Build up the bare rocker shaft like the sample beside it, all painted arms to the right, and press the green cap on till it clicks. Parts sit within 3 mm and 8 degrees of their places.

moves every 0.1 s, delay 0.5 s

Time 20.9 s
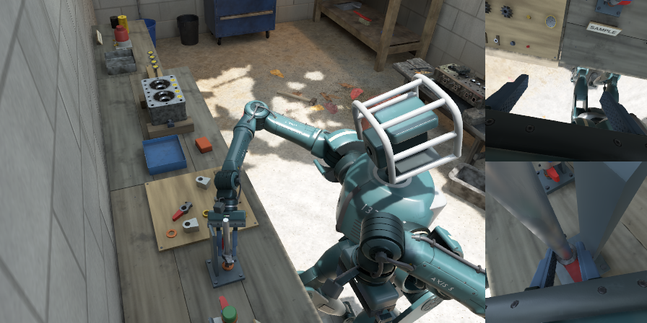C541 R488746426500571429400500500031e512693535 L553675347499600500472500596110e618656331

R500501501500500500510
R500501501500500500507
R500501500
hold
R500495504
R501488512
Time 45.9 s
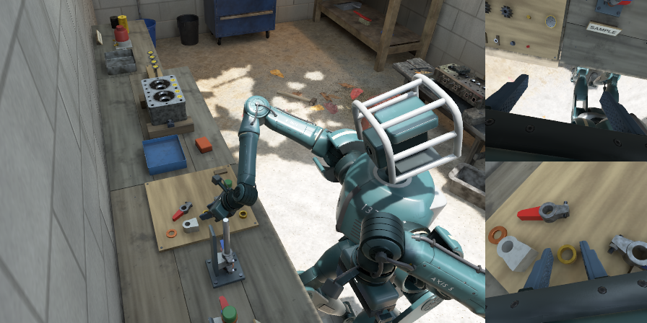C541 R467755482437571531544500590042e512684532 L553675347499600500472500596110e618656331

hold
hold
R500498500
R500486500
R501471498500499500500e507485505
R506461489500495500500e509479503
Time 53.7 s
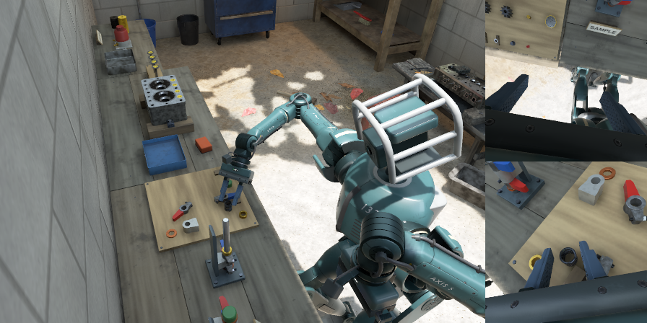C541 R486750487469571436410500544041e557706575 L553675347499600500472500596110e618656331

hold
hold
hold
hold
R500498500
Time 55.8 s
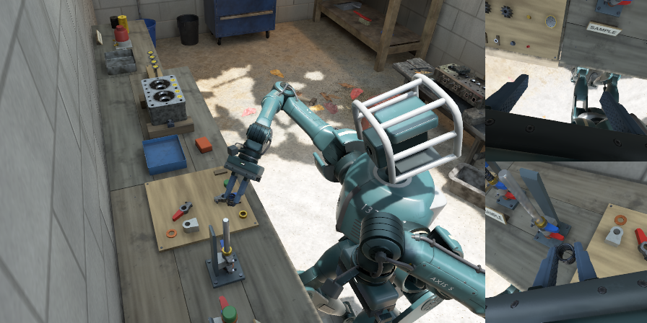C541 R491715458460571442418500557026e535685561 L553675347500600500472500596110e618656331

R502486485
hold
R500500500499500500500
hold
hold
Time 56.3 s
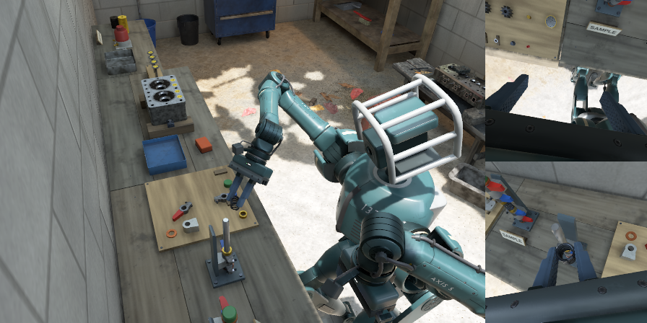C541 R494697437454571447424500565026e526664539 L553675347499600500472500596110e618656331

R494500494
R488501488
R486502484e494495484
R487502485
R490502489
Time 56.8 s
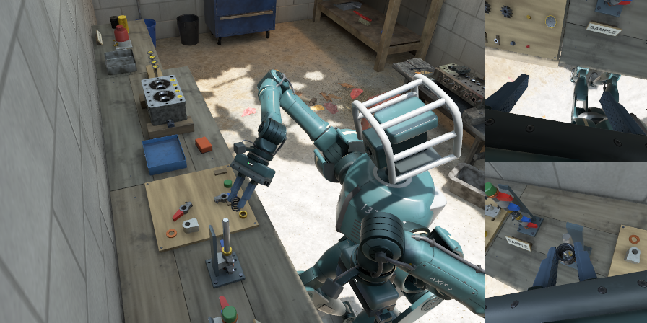C541 R494694434453571447425500566026e526663538 L553675347499600500472500596110e618656331

R493504493
R497507497
R500509499
R500511500
R500515500
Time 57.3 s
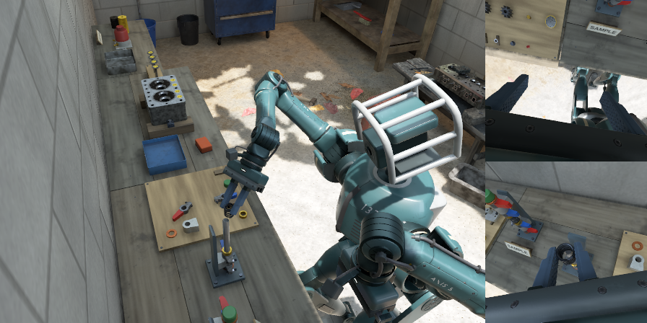C541 R489695428454571447425500566026e523662532 L553675347499600500472500596110e618656331

R500523500
R500532500
R500539500e493510499
R500544500e492511497
R500543500e491514496
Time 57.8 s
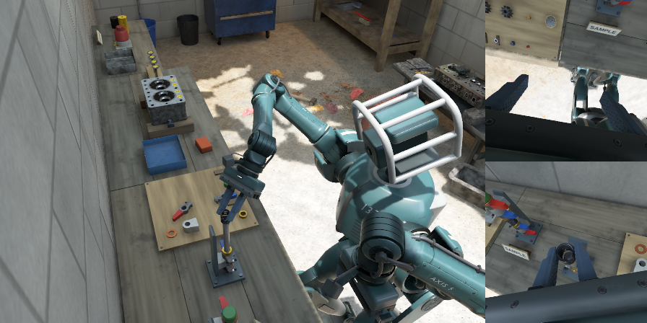C541 R487700426453571447425500566026e521664531 L553675347499600500472500596110e618656331

R500539500e490515496
R501528500e492513497
R501517500e496507498
R500508500
R500502500
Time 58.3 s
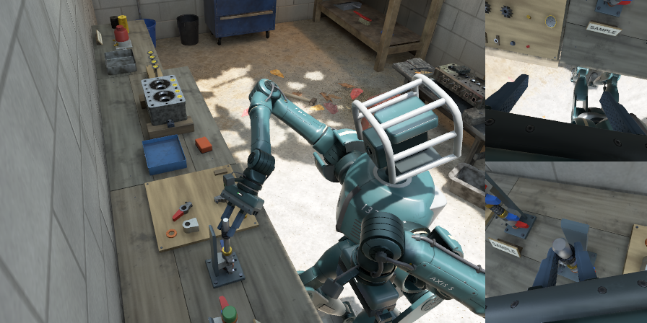C541 R487719426453571447425500566026e517670530 L553675347499600500472500596110e618656331

hold
hold
R500502500501500500511
hold
hold
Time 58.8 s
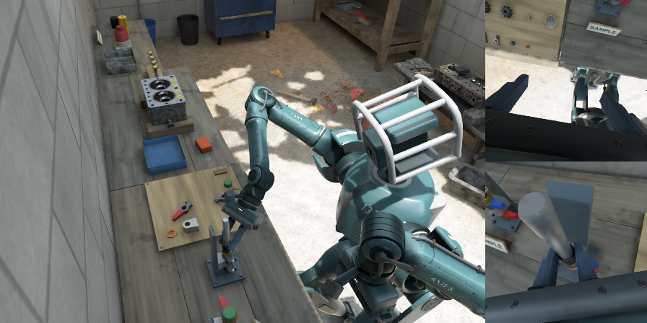C541 R487730426453570446425500566026e515674529 L553675347499600500472500596110e618656331

hold
R503495504
R508488509
R513482518500499500500
R516481528500497500500
R516490536500493500512
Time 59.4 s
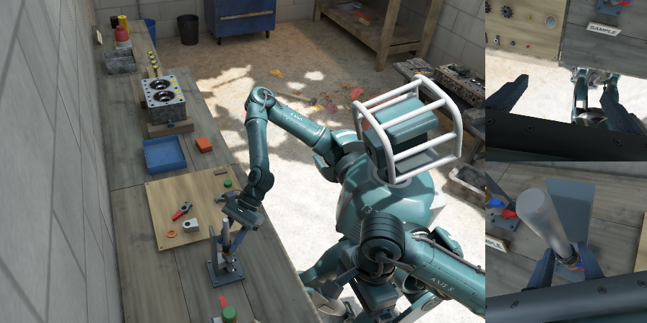C541 R487731426453571447425500566037e515674529 L553675347499600500472500596110e618656331

R512505542500488499500
R508516545500485499500e531534554
R506521545499485500500e536538550
R507522545499484500500
R506522545500484500500
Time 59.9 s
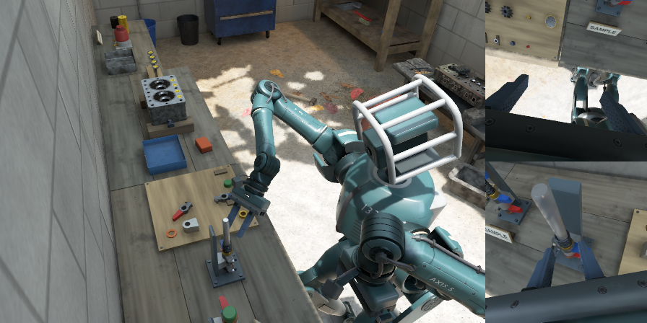C541 R493723436455570445423499563038e520673538 L553675347499600500472500596110e618656331

R505523545501485500500
R505525543501485501500
R505528535500487501500
R503531522500492500500
R501525511501496500500
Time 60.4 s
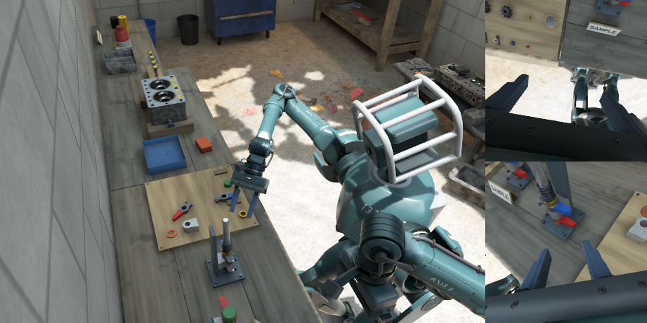C541 R498734463474570434407501538049e543695568 L553675347499600500472500596110e618656331

R500512504
R500502501
hold
hold
R499506500500500500494
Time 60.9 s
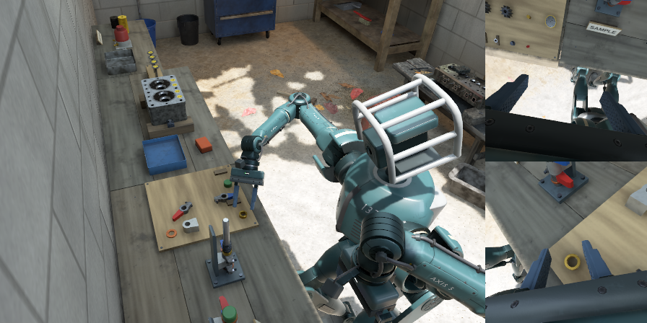C541 R500748479486570430402501520049e556706575 L553675347499600500472500596110e618656331

R499513500
R499516501
R499515501
R500509501
R500503500
hold
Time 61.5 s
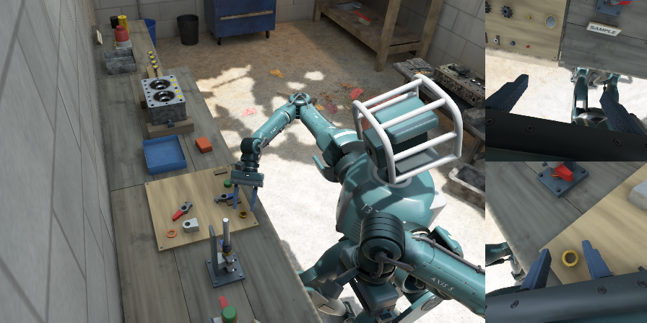C541 R500751479486571431402500520043e556706575 L553675347499600500472500596110e618656331

R500500500500500500473
hold
hold
hold
hold
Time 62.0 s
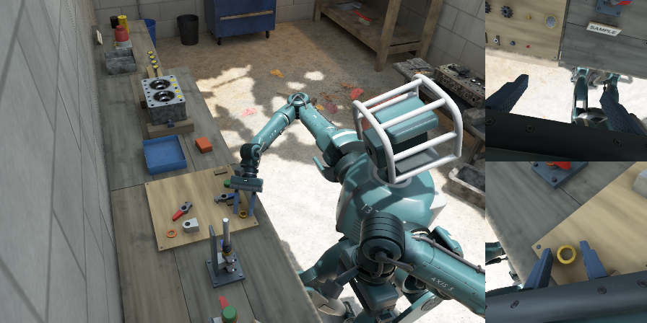C541 R500756479486571431402500520043e555706575 L553675347499600500472500596110e618656331

hold
R500497500
R500484499
R500469497500501500500
R498459487500504500500
R496456477500507500500
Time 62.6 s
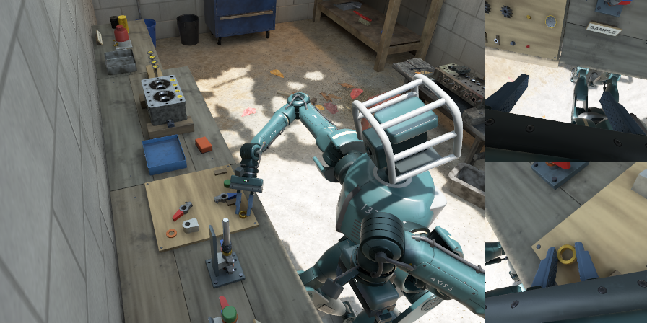C541 R500756479486571431402500520028e555706575 L553675347499600500472500596110e618656331

R494457469500510500500
R493459465500512500500
R493460462500513500500
R493461462500513500500
R493461463500513500500e470460469
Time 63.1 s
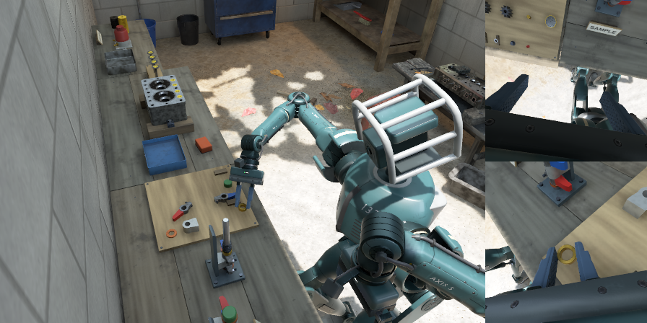C541 R499739474482571432403500526028e552703573 L553675347499600500472500596110e618656331

R493461463499513500500e475457465
R492460463499513500500
R493462464500513500500
R494466468500512500500
R495472474500509500500
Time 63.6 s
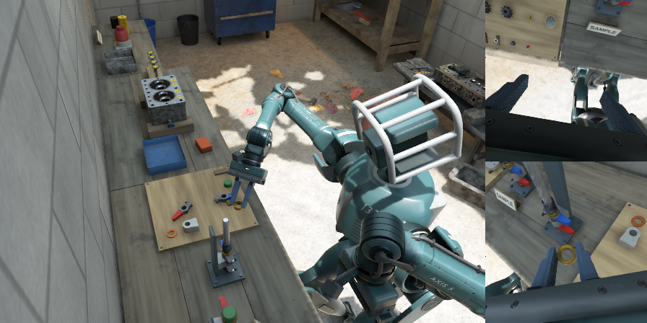C541 R495719456468571437411500545028e537690564 L553675347500600500472500596110e618656331

R497484485499505500500
hold
hold
hold
R500500500
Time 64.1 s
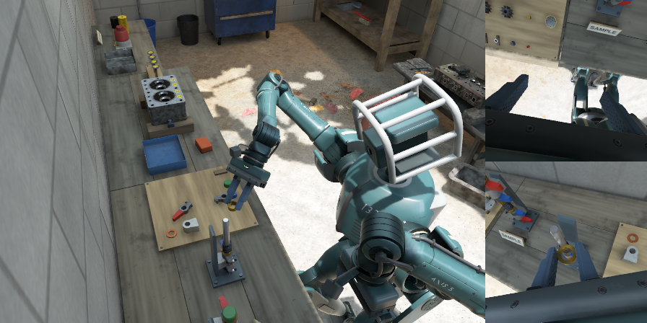C541 R491698436454571447424500565028e525666540 L553675347499600500472500596110e618656331

hold
R497500494
R492502484
R489503480e494493480
R491504483
R495505490
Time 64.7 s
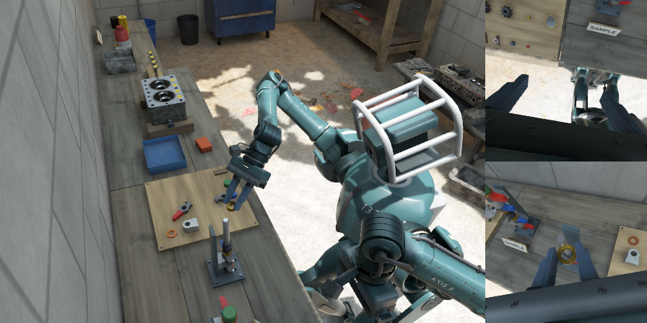C541 R491697435453571447425500566028e525665539 L553675347499600500472500596110e618656331

R498508496
R500511499
R501513500
R500519501
R499528500
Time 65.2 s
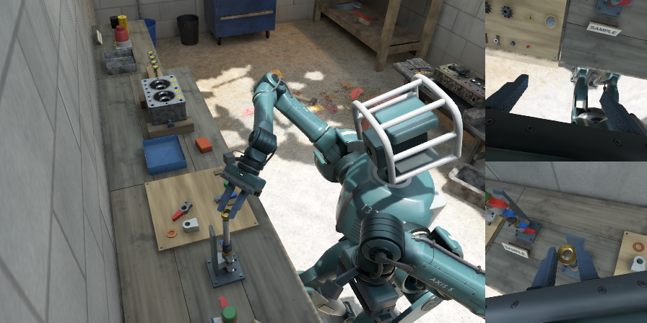C541 R487698427453571447425500566028e522663531 L553675347499600500472500596110e618656331

R500536500
R500539500e492511498
R500535500e493509497
R501524500
R501513500
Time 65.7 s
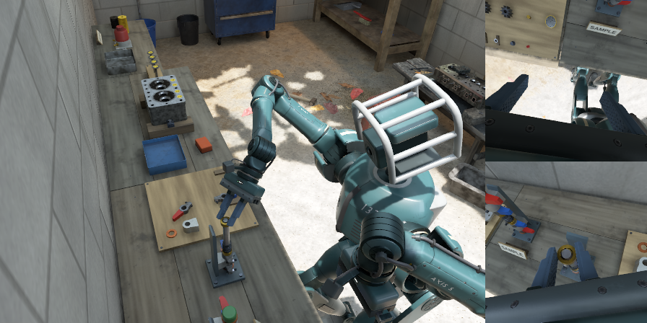C541 R487705426453571447425500566028e521665531 L553675347499600500472500596110e618656331

R500505501
hold
hold
R500501500501500500510
hold
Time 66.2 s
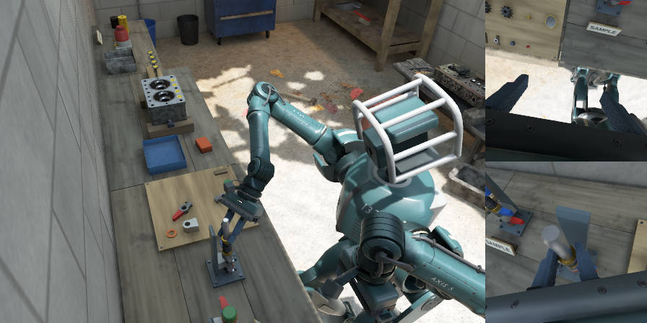C541 R487723426453570447425500566028e516671530 L553675347499600500472500596110e618656331

hold
hold
hold
hold
R501498501
R505492506
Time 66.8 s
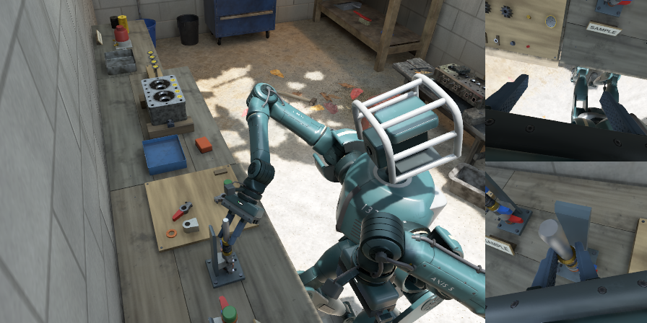C541 R487723426453570447425500566028e516671530 L553675347499600500472500596110e618656331

R509485513
R513481523500503500500
R513482532500506500515
R506493533500508500500
R499504530500510499500e512505521
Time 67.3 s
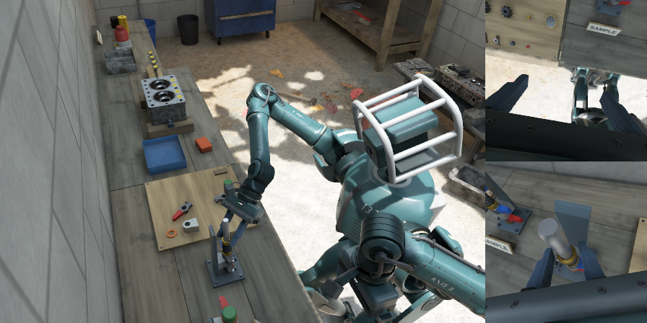C541 R488723427453571447425500566038e517670531 L553675347499600500472500596110e618656331

R495510526500510499500e509505516
R495510525500509500500e508507515
R494514532500512500500e509512518
R492518541500516500500e512516523
R491518544500517500500
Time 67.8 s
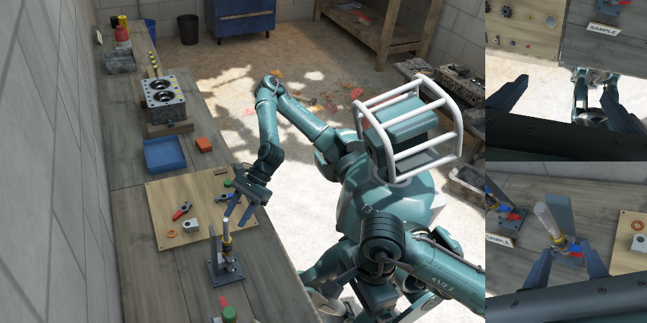C541 R492717441448570451431500573053e525671544 L553675347499600500472500596110e618656331

R491518545501517500500
R491519545501518500500
R491520545500518500500
R492520545500517500500
R492520545501517500500
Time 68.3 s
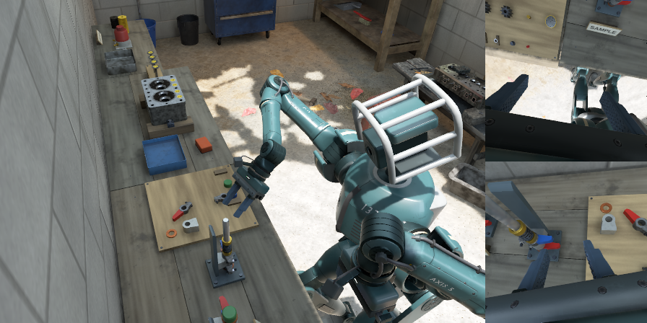C541 R489723457440571463448501585053e529676552 L553675347499600500472500596110e618656331

R492522544501517500500
R492525540500516500500
R494527529500512500500
R497527517500507500500
R499517507500503500500
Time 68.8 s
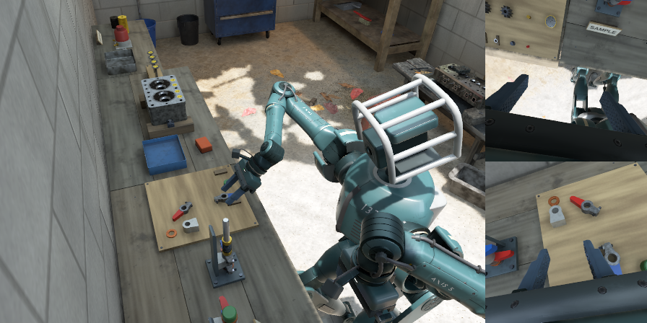C541 R484735484431571486481501598053e540692566 L553675347499600500472500596110e618656331

R500506502
hold
hold
R499506500500501500492
R499512501e497505499
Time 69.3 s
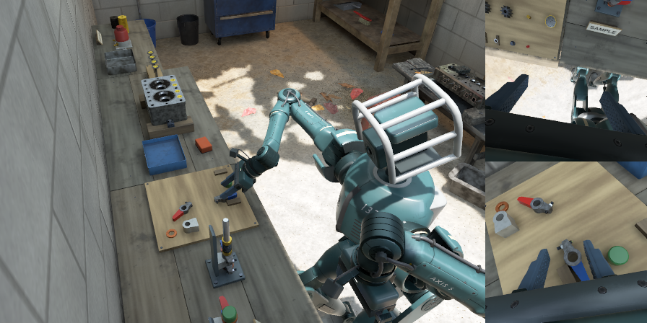C541 R481748500429571502503500600053e545700570 L553675347499600500472500596110e618656331

R499515501500501500500e497507499
R500514501500502500500e496504499
R500508500e496503498
Re499500499
hold
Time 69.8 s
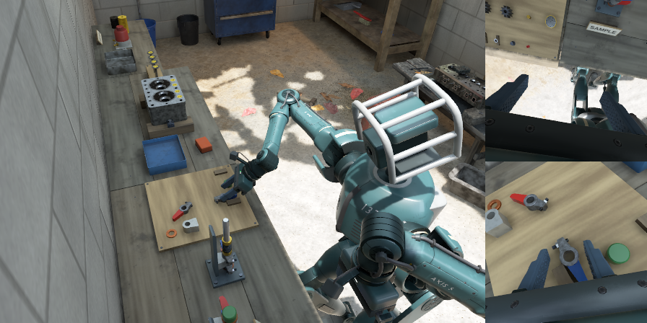C541 R481751500429571503504500600049e544699570 L553675347499600500472500596110e618656331

R500500500500500500475
hold
R500500500
hold
hold
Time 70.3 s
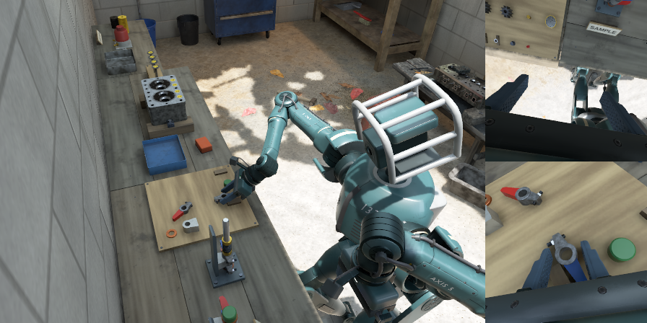C541 R481755501429570504506500600045e543701569 L553675347499600500472500596110e618656331

hold
R500497500
R500485499500499500500
R501471497500498500500
R503463486500491500500
R506461474500483500500
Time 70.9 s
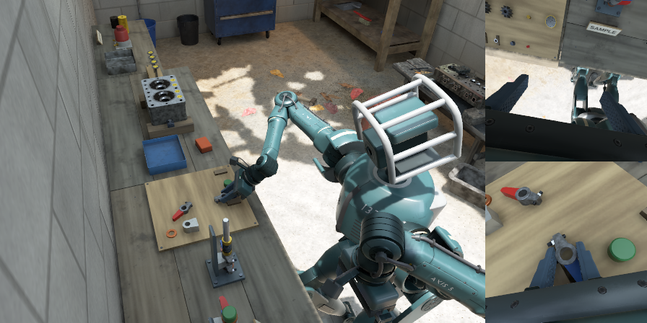C541 R481755501429571504506500600031e543701569 L553675347499600500472500596110e618656331

R507466466500478500500
R508471463500475501500
R509474461500474501500
R509475461500475500500
R509475461500475500500
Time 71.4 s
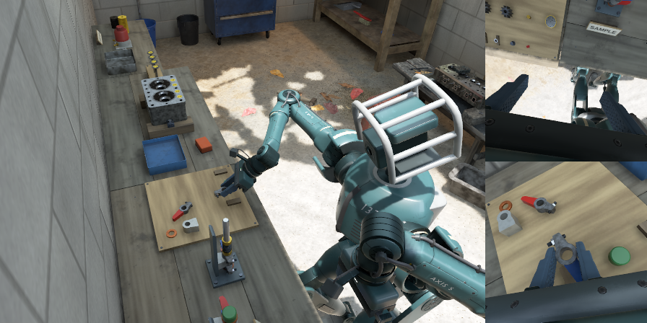C541 R482741495430571494492500600031e544699570 L553675347500600500472500596110e618656331

R509475462499474500500e491484491
R509474462499474500500
R509474462500475500500
R510475462500475500500
R510475462500474500500
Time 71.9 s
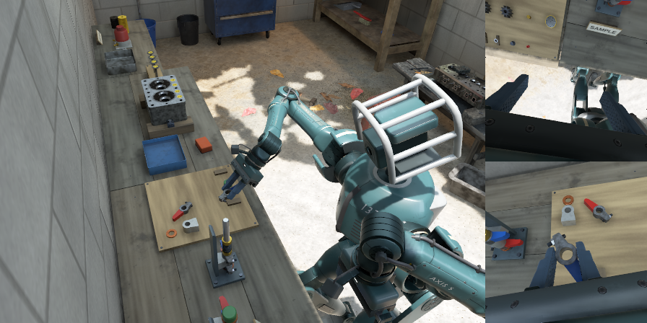C541 R487727476438571466452500588031e541695567 L553675347500600500472500596110e618656331

R509475462499474500500
R509475462499475500500
R510475462500475501500
R510475464500475501500e479487468
R508478469500478500500
